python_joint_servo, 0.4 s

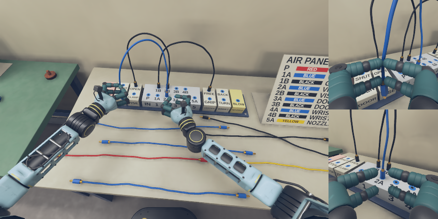R joints 13 22 -51 91 111 26 4, 568 -32 109, 94 34 -8, 35 -94 4, 15, tips 19 -16 109, 19 16 109, -19 16 109, -19 -16 109. L joints 8 40 -30 98 25 1 104, 591 175 151, 88 -47 -10, -47 -88 0, 0, tips 19 7 109, 19 -8 109, -19 -9 109, -19 9 109. Torso joints 754. Base. Head 0 54. Camera 125 1 644, 58 0 -81, 0 -100 0
right.servo_j([0.229, 0.383, -0.882, 1.587, 1.934, 0.461, 0.063])
right.gripper.move(0.015)
right.move_thumb(0.019, -0.016, 0.109)
right.move_index(0.019, 0.016, 0.109)
right.move_middle(-0.019, 0.016, 0.109)
right.move_ring(-0.019, -0.016, 0.109)
left.servo_j([0.134, 0.706, -0.532, 1.703, 0.440, 0.009, 1.806])
left.gripper.move(0.000)
left.move_thumb(0.019, 0.007, 0.109)
left.move_index(0.019, -0.008, 0.109)
left.move_middle(-0.019, -0.009, 0.109)
left.move_ring(-0.019, 0.009, 0.109)
torso.move(0.754)
base.move(0.000, 0.000, 0.000)
head.move(0.001, 0.949)

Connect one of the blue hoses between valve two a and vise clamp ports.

right.servo_j([0.229, 0.383, -0.882, 1.588, 1.932, 0.461, 0.065])
right.move_thumb(0.019, -0.015, 0.109)
left.servo_j([0.398, 0.583, -0.740, 1.385, 0.459, 0.168, 1.852])
left.move_thumb(0.019, 0.003, 0.106)
left.move_index(0.019, -0.003, 0.105)
left.move_middle(-0.019, -0.004, 0.106)
left.move_ring(-0.019, 0.005, 0.106)
